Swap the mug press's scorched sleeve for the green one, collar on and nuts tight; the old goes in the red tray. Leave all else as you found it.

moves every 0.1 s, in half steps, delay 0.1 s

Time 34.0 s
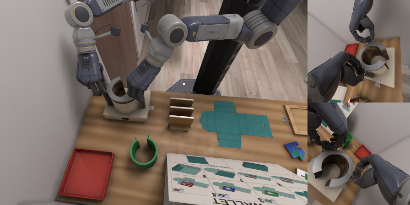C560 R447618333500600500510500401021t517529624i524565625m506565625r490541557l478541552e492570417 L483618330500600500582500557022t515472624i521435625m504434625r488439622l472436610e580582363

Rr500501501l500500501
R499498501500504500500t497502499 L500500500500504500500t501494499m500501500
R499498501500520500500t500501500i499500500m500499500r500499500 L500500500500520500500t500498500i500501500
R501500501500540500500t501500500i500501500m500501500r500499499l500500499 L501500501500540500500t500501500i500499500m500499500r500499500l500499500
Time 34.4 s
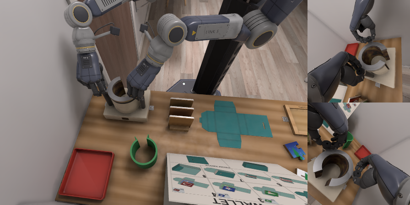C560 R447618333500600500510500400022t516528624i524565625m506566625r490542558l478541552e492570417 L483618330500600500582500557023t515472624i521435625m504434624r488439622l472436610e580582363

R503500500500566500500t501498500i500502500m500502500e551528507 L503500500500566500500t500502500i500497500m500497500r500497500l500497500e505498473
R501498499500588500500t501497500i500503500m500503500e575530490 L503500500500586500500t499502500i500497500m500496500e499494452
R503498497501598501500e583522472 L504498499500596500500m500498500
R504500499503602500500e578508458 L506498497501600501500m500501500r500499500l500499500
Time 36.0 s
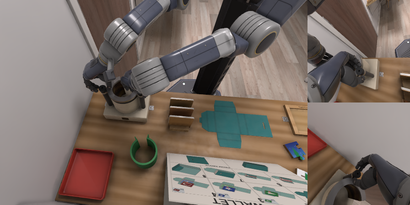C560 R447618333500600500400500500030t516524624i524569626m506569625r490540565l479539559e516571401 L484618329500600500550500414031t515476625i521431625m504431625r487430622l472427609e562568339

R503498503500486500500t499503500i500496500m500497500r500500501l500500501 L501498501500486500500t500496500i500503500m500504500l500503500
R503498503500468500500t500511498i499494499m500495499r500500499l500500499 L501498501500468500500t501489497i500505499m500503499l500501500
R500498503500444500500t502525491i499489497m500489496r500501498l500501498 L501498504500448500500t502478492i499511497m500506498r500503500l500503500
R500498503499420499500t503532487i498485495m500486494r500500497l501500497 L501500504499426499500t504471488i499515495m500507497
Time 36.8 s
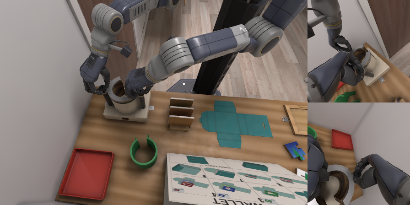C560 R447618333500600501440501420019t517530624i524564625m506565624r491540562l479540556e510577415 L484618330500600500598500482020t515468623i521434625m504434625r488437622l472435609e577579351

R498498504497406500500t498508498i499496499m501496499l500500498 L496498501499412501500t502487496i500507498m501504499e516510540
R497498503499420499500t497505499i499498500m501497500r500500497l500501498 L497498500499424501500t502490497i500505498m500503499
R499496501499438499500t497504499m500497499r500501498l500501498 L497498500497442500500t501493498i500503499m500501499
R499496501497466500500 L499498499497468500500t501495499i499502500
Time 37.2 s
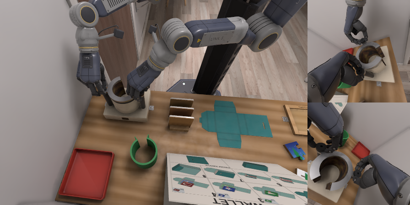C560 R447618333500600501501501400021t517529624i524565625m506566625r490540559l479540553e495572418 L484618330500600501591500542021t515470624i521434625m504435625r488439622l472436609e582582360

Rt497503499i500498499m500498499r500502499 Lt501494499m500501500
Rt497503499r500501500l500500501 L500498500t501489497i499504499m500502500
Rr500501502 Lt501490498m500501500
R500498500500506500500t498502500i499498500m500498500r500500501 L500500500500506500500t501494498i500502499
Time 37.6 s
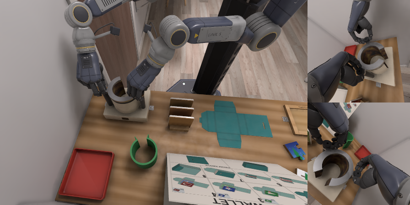C560 R447618333500600500511500401022t516528624i524565625m506566625r490542558l478541553e492570417 L483618330500600500587500550022t515471624i521434625m504435625r488439622l472436609e581582361

R500498500500524500500t500501500i500499500m500499500r500500499l500500499 L500500500500522500500t500499500i500501500m500500499
R501498501500546500500t500499500i500501500m500501500 L501500499499544499500t500501500i500499500m500499500r500499500l500499500
R500498500500572500500t500498500i500503500m500503500e552530506 L503500500499568499500t500503500i500497500m500497500r500497500l500497500
R501498499501590499500t500497500i500503500e575528487 L503500500500584500500t499503500i500496500m500496500r500496500l500496500
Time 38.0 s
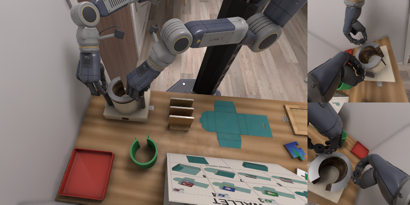C560 R447618333500600500476500403025t516527624i524566625m506567625r490542557l478541552e499575419 L483618330500600500598500520025t516473624i521433625m504434625r488438622l472435609e581582358

R504498499501600501500m500502500e583518469 L503498500501594501500m500497500
R503500500501606501500e580506453 L503498500501598501500t499502500i500499500m500499500r500497500l500497500
R503502500501604501500i500501500r500499502l500500502e563492444 L504498499500596500500r500494500l500496500
R504500499501598501500r500497503l500499503 L503498500501592499500t500501500r500495500
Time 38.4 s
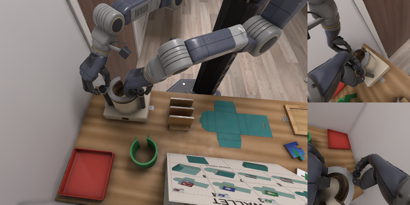C560 R447618333501600500420500440029t516525624i524568625m506569625r490542557l478541552e512577413 L484618330500600499591500459030t515475624i521430625m504431625r488434622l472431609e576579351

R503498500501588501500t499499500r500499506 L501496501503582500500m500499500
R501498501501574501500m500501500l501498503 L503496500501572501500
R501498501503546500500r500500503l501499503 L503498500500546500500
Rr500500502l501499503
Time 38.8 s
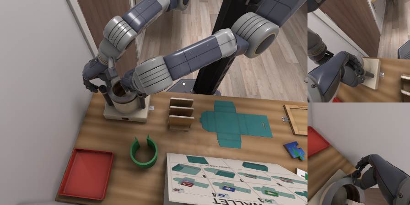C560 R447618333500600500400500496030t515524624i524569625m506569625r490540563l478539556e517573402 L484618329500600500553500415031t515476624i521430625m504430625r487430622l472428609e563569340

Rr500500502 L503496503500502500500
R506498503500500500500l500500502
R504498502
Rt500503500i500497500m500497500r500500501 L501500501t500498500i500501500m500502500r500503500l501503500
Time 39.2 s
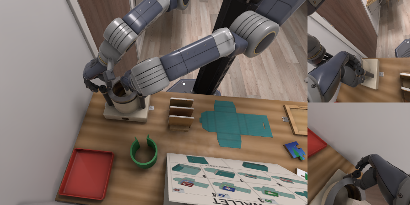C560 R447618333500600500400500500030t515524624i524569625m506570625r490540565l479539559e516571400 L484618329500600500550500413031t515476624i521430625m504430625r487430622l472428609e562568339

R500498500500498500500t500504499i499498499m500498499 L501500501500498500500t500496500i500504500m500504500r500505500l501504500
R500498503500496500500t501519495i499491498m500491497r500500499l500501499 L501500501500496500500
R501498504500482500500t500501500i499500500m500499500r499500500l500500501 L501500501500482500500t500499500i501500500m501500500
R500498503500464500500t501516496i499493499m500493498r500500499l500500499 L501498501500464500500t501487497i500505499m500502500r500503500l500503500
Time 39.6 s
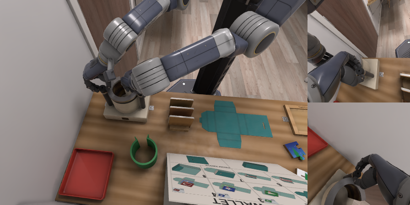C560 R447618333501600500400501493022t516528624i524565625m506566624r490540565l478539559e517572402 L484618329500600501556500417025t515472624i521433625m504433625r488434622l473432609e563569340

R500500503500436500500t502530489i498486496m499487495r500500497l501500497 L500498503500440500500t502480494i500509498m500504499
R500498503499412501500t503535485i498483494m499485493l501501497e482526555 L498500504497418500500t502484495i499509498
R500498503497398500500t502531487i498485495m499486494r500500497l501501497e455520563 L498498504497408500500t502483494i499509497m500505498
R498498504499394499500t500524491i499488497m500488496r500500497l501501498e433508557 L498498504500404500500
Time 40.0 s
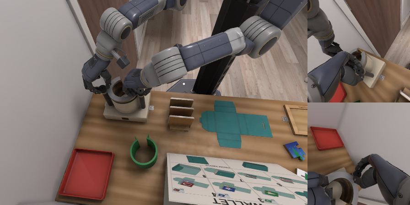C560 R448618333500600501416501446019t517531624i523564625m506565624r490540563l479540556e515576409 L484618329500600500588500452021t515469623i521433625m504433625r488437622l473435609e571576347

R499498501497394500500t499518494i499491498m500491498l500500498e419492545 L497500503500404500500t502481494i499512497m501507498r500502500l500502500
R500498503497398500500t498513496i499494498m500493498r500500497l500500498e415478530 L496498501499408501500
R498498504499410499500t497509498i499497499m500496499r500501497l500500498 L497498500499416501500i499511497
R499500501499424499500t497506498i499498499m500497499l500501498 L499498499500428500500t503483495i500508498m500505498
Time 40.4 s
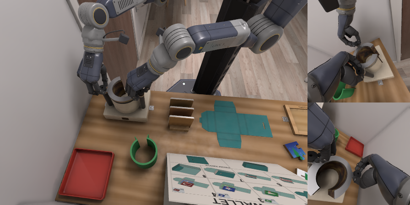C560 R447618333500600501479501402020t517530624i524564625m506565625r490540559l479540554e499575419 L484618330500600500598500521021t514470624i521435625m504434625r488438622l473436609e581582357

R499498501497446500500t496504499i500498499m501498499 L499498499500450500500t502487496i500506498m500504498
Rt496503499i500499500m501499500r499502499 L499498499497476500500t502490497i500504499m500503499
R500498503500494500500r499501501l500500501 Lt502491498i499503499
Rt497506498i499497499m500497499 Lt502492498m500502499
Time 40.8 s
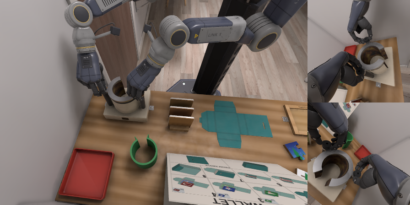C560 R447618333500600500510500401022t516528624i524565625m507566625r490542557l479541552e492570417 L483618330499600500586501550022t514471624i522435625m504434625r488439622l473437609e582582360

Rr500500501
R500500500500510500500t499503499i500498499m500498499r500500499 L501498499500510500500t501495499i500501500m500501500
R500498500500530500500t500499500i500500501m500500501l500500499 L501498499501530499500t500499500i501500500m500500501
R500498500500554500500t500498500i500502500m500502500 L503500500501552499500t499501500i500499500m500498500r500498500l500498500
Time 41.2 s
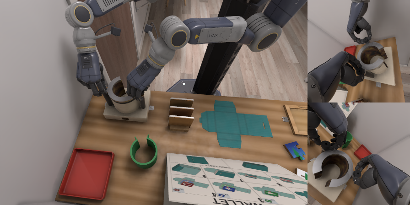C560 R447618333500600500500500400023t515528624i524565625m507567625r490542558l478541553e494572418 L483618330500600500591500541023t515472624i521434625m504434625r488439622l473437609e582582359

R501500499500578500500t500497500i500504500m500503500e562530499 L501500501500574500500t499502500i500498500m500497500r500497500l500497500
R504498499500594500500m500503500e584528479 L503500500500588500500t499502500i500497500r500497500l500497500
R503498500501602501500e586516463 L504498499500596500500i500499500r500498500l500498500
R501500501501604501500t500499500i500501500m500501500r500500502l501499502e575500449 L504498499500598500500
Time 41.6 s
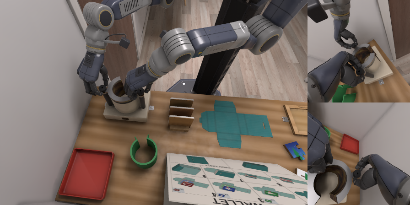C560 R447618333501600500437500422029t515525624i524569625m507569626r490542558l478541552e510577415 L483618330500600500598499480028t515474624i521431625m504431625r487435622l473433609e578580353

R503500500501602501500l501499504e554488444 L504498499501594501500t500502500r500494500l500495500
R504500499503596500500r500499506l500499503 L503498500501590501500i500499500m500499500
R503500500501584501500l500500502 L501498501500580500500l500496500
R501498501501566501500r500499505l500500502 L501496501501566499500
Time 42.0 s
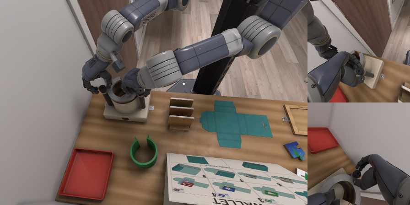C560 R447618333501600499403501476030t515525624i524569625m507570625r490541562l478540556e517575406 L484618329500600499569500427030t515476624i521431625m504431625r487430622l473429609e569574344

R504496502501538501500r500500502 L501496501503536500500
R504496502r500500502 L503498500501510501500
Rl501500502
L503498503
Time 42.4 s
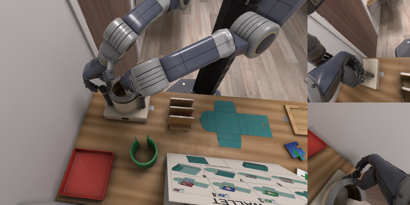C560 R447618333500600500400500500030t515524624i524569625m507570625r490540565l478540558e517572401 L484618329499600500550501413031t515476624i521431625m504430625r487430622l473429609e562568339

hold
Rm499499500l500499501 Lt500499500m500501500r500502500l500501500
Rt500504501i500496501m499495500 Lt501498500r500505500l500504500
R501500501500496500500 L501498501499498499500t502484497i499507499m500504499
R501498501500484500500t500501500i500499500m500499500 L503498503499484499500t500496500i500503500m500504500
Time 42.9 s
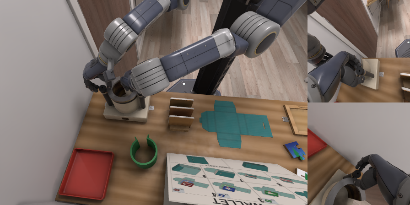C560 R447618333500600500400500500027t515526624i524568626m506567626r490540566l478539559e517572401 L484618329500600500550500414029t515475624i521431625m504431625r487433622l473431609e562568339

R503498503500468500500t501510497i499496498m500495498r500500499l501501499 L503500503500466500500t501487497i500506499m500504499r500503500l500503500
R503500503500444500500t500502499i500499499m500499499r500500501l501500500 L501500504500442500500t503477491i499512496m500506498
R501500504499422499500 L501500504500418500500t505470487i499515495m500507497
R500498503499410499500t499508499i500496500m500496499r500500499l500500499e480518543 L500498506499404501500t503478492i499511497m500505498
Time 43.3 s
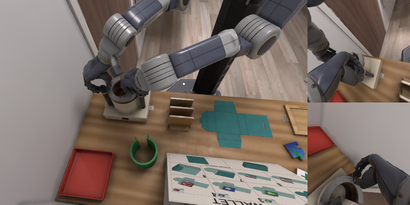C560 R447618333500600501406501467023t516528624i524565625m506566625r490540566l479539559e517576408 L484618329501600500577500436020t515469623i521434625m504434625r487436622l472434609e571576346

R500498503499404501500t500516495i499492498m500492497r500500497l500500497e453510546 L497498506499398501500i499513496m501507498r500502500l500502500
R501498501499404501500t501521493i498489497m500490496e436502543 L496498504500398500500t503482494i499511497m501506498e538524558
R500498503499408499500t500516495i499492497m500493497r500500497l501500497 L494498503500400500500t503485496i499509498m501505499e516514564
R500498503499412499500t500510497i499495498m500495498r500500497 L496498501497406500500t503489497i500507499m500504499e501506559
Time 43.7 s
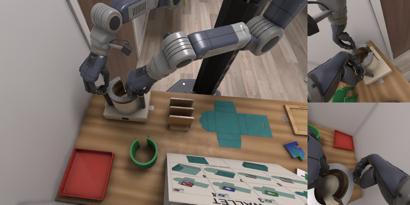C560 R447618333499600501444501417020t516530624i524564625m506565625r490540564l479539557e509577416 L484618330500600501600500498020t514468623i521434625m504434625r487438622l472436609e580581356

R501498501499422499500t499507498i499496499m500496499l501501498 L497498500497420500500t502490497i500505499m500502499
R501496501499440499500t499506498m500497499r500500497l500501498 L497498500499440501500t502492498i500504499m500501500
R501496501499468499500m500496499l500500498 L500498500499468501500t502495499i499502499
Rt499505499i499497499m500497499r500501497l500500498 L500498500t502495499
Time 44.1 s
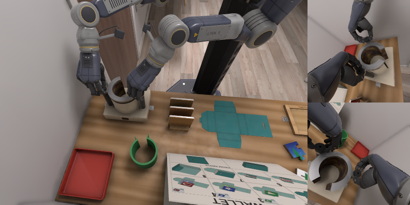C560 R447618333499600500498500400021t516529624i524565625m506565625r490540561l479540555e499573414 L483618330500600500583500555021t515471624i521435625m504435625r487438622l472436609e580582364

Rt499504499l500501498 Lt502495499i499501500m501500500
Rt499505499 Lt502494499
Ri500496499r500501499 Lt502493499i500502500
Lm500501500
R501498501500514500500t500502500i500498500m500499500 L500500500500514500500t501497500i500501500
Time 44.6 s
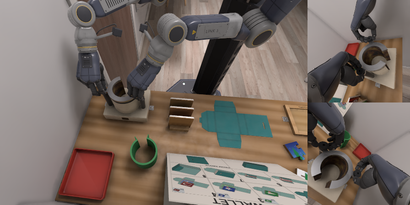C560 R447618333500600500502500400021t515529624i523565625m506565625r490541558l479541552e498572414 L483618330499600500581500559023t515471624i521434625m505434625r487438622l472436609e580582365

R501498501500534500500t500499500i499501500m500501500r500499500 L501500501500534500500t500501500i500499500m499500500
R501498501500558500500t500498500i499502500m500502500 L501500501500560500500t500502500i500498500m500498500r500498500l500498500e502500476
R501500499501580501500t500497500i499503500m500503500 L501500501500586500500t499503500i500496500m500496500r500496500l500496500e500496450
R501498499501590501500i500502500m500502500e555516492 L504500499500598500500e490490433
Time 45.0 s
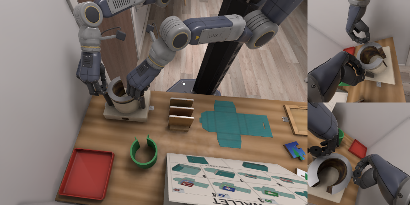C560 R447618334500600500476500403024t515528624i523567625m506567625r490541558l479541552e503575416 L483618330500600500593500536025t516473625i521433625m504434625r487438622l472436609e581582362

R503498500500592500500 L506500497500600500500i500499500
R503500500500592500500t500499500r500500502l500499503 L504498499500600500500t500501500r500494500l500495500
R501500499501594501500t500499500m500501500r499501505 L503496500501602501500r500495500
R501498499501590501500i500501500 L501498499503598500500
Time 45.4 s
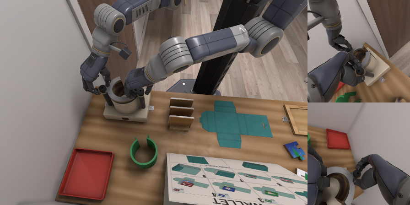C560 R447618333501600500419500441028t515525624i523569625m506569625r490541558l479541552e512577413 L484618330500600499593499463030t515475625i521430625m504431625r487433622l472432609e575578349

R501498501501580501500t500499500r500500503l501498503 L501498499503584500500
R501498501501562501500m501500500r500500502l501498503 L503496500501562501500
R504498502501532501500r500500502 L504496502500530500500
Rr500500502 L503496503500508500500
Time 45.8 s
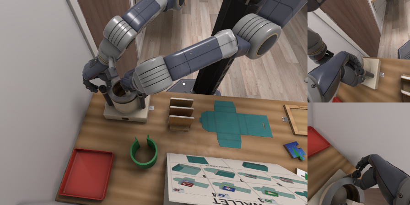C560 R447618333500600500400500496030t515524624i523569625m506570625r490541563l479538557e513573403 L484618329500600500553500415030t515475625i521431625m504431625r487430622l472428609e563568338

R504498504501500499500l500501501
Rr500500501
Rr500499501l500501501
R500500500500498500500t500501500i500498500m500498500r500499501l500500501 Lt500498500i500502500m500501500r500505500l500504500
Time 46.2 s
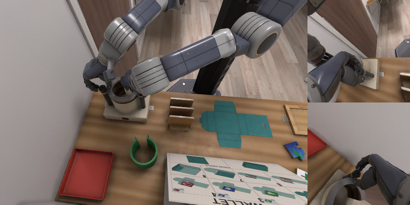C560 R447618333500600500400500500030t515524624i523570625m507569625r490541565l479539558e513572402 L484618329500600500550500413030t515475625i521431625m504431625r487430622l472428609e562568338

R500500500500496500500t501510498i500495499m499495498 L501500501500496500500t501490498i500504499m500502499
R501500501500490500500t500501500i500499500m500498500 L503500503500488500500t500497500i500501500m500502500r500503499l500502500
R503498503500474500500t501508498i500496499m500496499 L503498503500474500500t500492498i500504499m500502499r500504499l500504500
R503498503500452500500t502525492i499488497m500489496r500501498l501501498 L501498504500454500500t502482495i500509498m500505499
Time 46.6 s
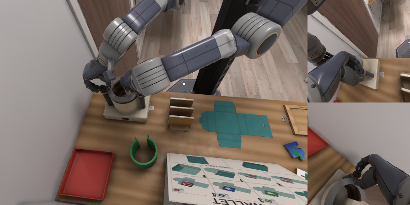C560 R447618333500600500400500496024t515527624i523566625m506566624r490540566l478539559e513572403 L484618329500600500554500416024t515471624i521433625m504432625r487434622l472432609e563569338

R501498504499426499500t504538482i498481493m499482491r500500497 L500500503499430499500t503473490i499515496m500507498
R500498503499408499500t503535484i498484494m499483492l501501497 L500498503499416499500t504476491i499513496
R498496504499406501500t502532487i497484495m499483493r500500497e467510544 L498498504499414501500t503478492m500506498r500502500l500502500
R499496501497406500500t500526490i497487496m499485495r500500497l500500498e443500545 L497498503499414501500t502484495i500510498m500505499
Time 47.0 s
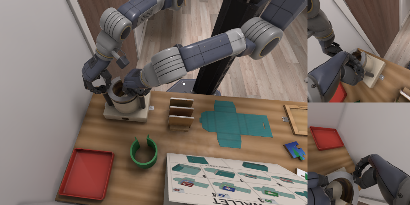C560 R448618333501600501415501447018t517531623i524563624m506565624r490540563l479540557e513577412 L484618329501600500587500451020t515468624i521433625m504434625r487437621l472435609e573577346

R499496501497404500500t499522492i498489497m500488496r500500497l500500498e425488537 L497498503500414500500t502487496i500508498m500504499
R498498504499402499500t498516495i499493498m500492497r500500497l500500498 L496500501500412500500t502490497i499506498m500503499
R498498504499412499500t497510497i500496499m501495498l500501498e435470498 L497500500499418501500t502493498i499505499m500502499
R499498501499426499500t497506498i499497499m500496498r500501497l500501498 L499498499497430500500t502494499i499503500m500501500
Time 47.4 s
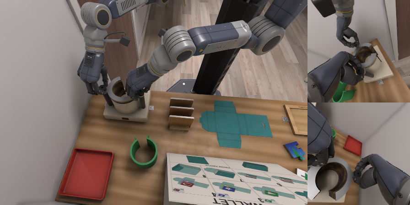C560 R447618333500600501481501402019t517530624i524564625m506565625r490540560l479540554e496573419 L484618330500600501597500523021t515470624i521434625m504434625r487439621l472437609e582582357

R499496501499450499500t497504499i499499500m500497499l500501498 L499498499499452499500t501495499
Rt497503500m500498500 L500498500500478500500m501500500
R499498501500496500500t497505499m500496499r499502499 Lt501495499i500501499
Rt497508498i500496499 Lt501496499m500499500
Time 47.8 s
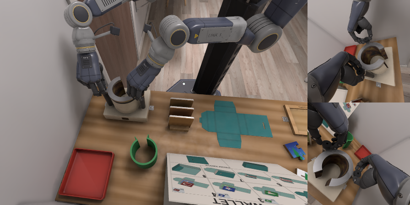C560 R447618333500600500510500401022t517529624i523565625m506566625r490541557l478541552e491570417 L483618330499600500587500550022t515471624i521434626m504435625r487439621l472437609e582582359

Rt497506498i500497499l500501500 L500500500t501497499
R499498501500512500500t499503499i500499499m500498499r500499500 L500500500499512499500t500499500i500501500
R500498500500532500500t500499500i500501500m500501500l500499500 L500500500500532500500t499500500i500500501
R500498500500556500500t500498500i499502500m500502500l500499500 L503500500500554500500t500501500i500498501m500499500r500498500l500498500
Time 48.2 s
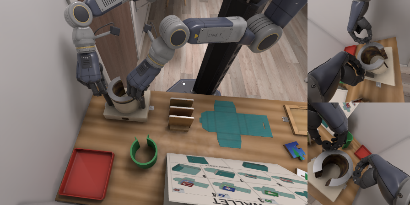C560 R447618333500600500507500400022t516529624i524565625m506566625r490542557l478542552e492571418 L483618330500600500588500547023t515472624i521434625m504434625r487439621l472437609e582582358

R501498499500580500500t500497500i499503500m500503500e568532497 L506500500500574500500t500502500i500497500m501497500r500496500l500496500
R504498499501596501500i500503500e589528475 L504500499500588500500t500503500i500496500r500496500l500496500
R503500500501604501500t501498500i500502500e585514462 L504498499500596500500i500498500
R500500500501606501500t500499500r500500502l501500502e574498447 L503498500501598501500t500502500i500499500m500499500r500495500l500495500
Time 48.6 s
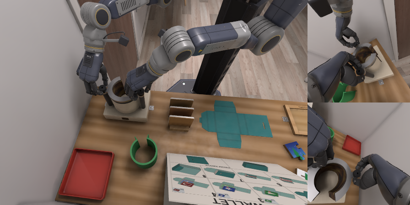C560 R447618333501600500452501412028t516526624i523568625m506569625r490541557l478541552e506577417 L483618330500600499600500496028t515474625i521431626m505431625r487435621l472433609e580581354

R503500500501602501500r500499504l501500503e553486442 L503498500503594500500
R506500500501594501500t499499500l501499503 L503498500501588499500m499500500
R503498500501582501500l501498503 L501496501501578501500
R501498501501564501500r500500502l501498503 L501496501501562501500
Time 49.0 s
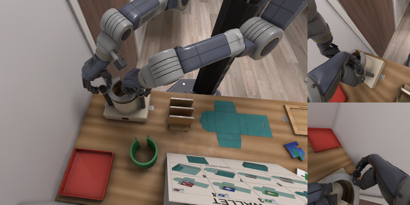C560 R447618333501600499403500478030t516524624i523569625m506569625r490540561l479540555e517574404 L484618329500600500568500426031t515476625i521430626m504430625r487431621l472429609e566571340

R504498502503534500500r500500502 L503498503500534500500
R504498502503510500500r500500502l500500502 L503498503
Rr500500502
R503498503500500500500r500500502l500500502
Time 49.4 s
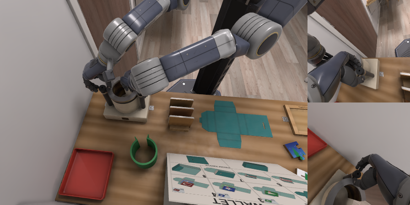C560 R447618333500600500400500500030t516524624i523569625m506569625r490540563l479538557e517571400 L484618329500600500550500413031t515476625i521430626m504431625r487430621l472428609e562567337

R501498501r500500502
Rt499501500i501499500m500498500r500500502 Lt500497500i500502500m500501500r500501500l500502500
R501498501500498500500t499504500i501496500m500496500l500501501 L501500501500498500500t500496499r500504500l500504500
R501498501500496500500t500504500i500496500 L501498501500496500500t501483496i500508498m500504499
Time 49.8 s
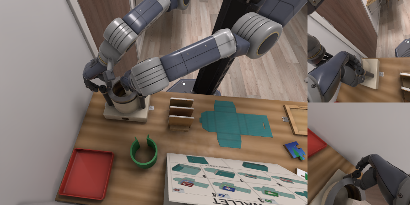C560 R447618333500600500400500500029t515524624i524569625m506568625r490540565l479538559e517571400 L484618329500600500550500414029t515475625i521431626m504431625r487431621l472429609e562567337

R501498501500484500500t501508499m500496499l500501500 L503498503500484500500t500498500i500503500m500504500
R503498503500466500500t502521493i498491497m500491496r500500497l501500497 L503498503500466500500t501488497i500507498m500503499r500503500l501503500
R503500503500440500500t502525491i498490496m500489495l501500497 L501498504500442500500t503477491i499514496m500504498
R500498503499414499500t501521493i499491497m500490496r500500497e483526552 L501500504500420500500t504472489i499515495m501505498
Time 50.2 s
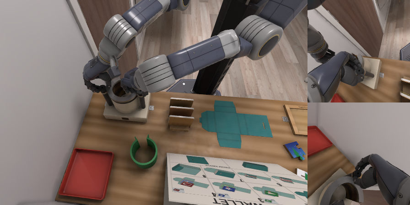C560 R447618333500600501402501480020t516529624i523565625m506565625r490540564l479539558e517573403 L484618329500600500566500425022t515470624i521434625m504434625r487435621l472433609e566570339

R498496504497400500500t500521493i499490497m500489496r500500497l501500497e455520561 L498498504500408500500t503477492i499514496r500502500l500502500
R500498503497394500500e434508558 L498498504499404499500t503480493i499513496
R500498503497394500500t500520494i499491498m500490497r500500497e420494547 L497500503497406500500t503482494i499511497m500505499
R500498503499398499500t499517495i499493498m500491497r500500497l500500498e413480529 L497500503499408501500t503486496i499510498m500504499
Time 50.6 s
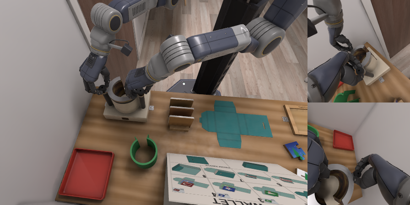C560 R447618333500600501452501412020t516529624i524564624m506565625r490540561l479539555e505577418 L484618330501600500600499494020t515469623i522434625m504434624r487438621l473436609e580581353

R500498503499408499500t499513496i499495499m500493498l500500498 L497498500499414501500t503489497i499507498m500502499e511508539
R500498503499422499500t498509497i499497499m500495498r500501497l500500498 L497500500499426501500t503492498i499506499
R500498503499446499500t498507499i499498500m500496499l500501498 L497500500499446501500t502493498i499505499m500501500
R501498501499474499500t498505499m500497499 L499498499499474499500t502494498i500504499m500500501
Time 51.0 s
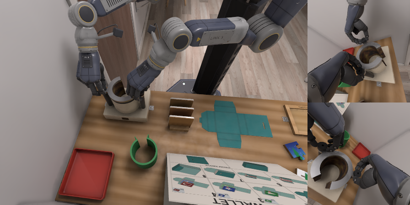C560 R447618333499600500504501400021t516529624i524565625m507565625r490540558l479539553e494572418 L483618330499600500590500544021t515470624i521434625m504434624r487438621l473436609e582582359

Rt498507498i500496499m500495498r500501499 L500498500499494499500t501494499i500503499
R501498501t498506498i500497499m500496499l500501499 Lt501494499m500499500
Rt498505499m500497499r499502499 Lm500500499
Rt498506499m500496499l500501500
